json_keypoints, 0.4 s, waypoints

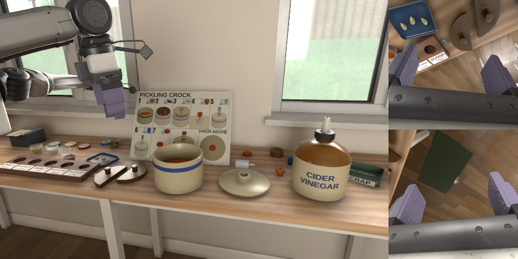R 613 -14 357, 6 8 -100, 72 -69 -1, 94. L 380 344 219, 8 -13 -99, 79 -59 15, 94. Base. Camera 926 -468 466, -24 91 -33, 97 25 -3
{"right": {"points": [606.1, -23.3, 476.1, 572.4, 25.5, 357.2, 654.6, -53.5, 356.2]}, "left": {"points": [370.3, 359.9, 337.3, 425.6, 310.5, 227.0, 335.0, 377.7, 210.4]}, "base": [0.0, 0.0, 0.000]}

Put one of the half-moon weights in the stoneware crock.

{"right": {"points": [606.0, -23.2, 476.5, 572.3, 25.6, 357.6, 654.5, -53.4, 356.6]}, "left": {"points": [351.3, 237.7, 335.5, 417.9, 225.8, 221.2, 329.9, 298.3, 219.3]}}
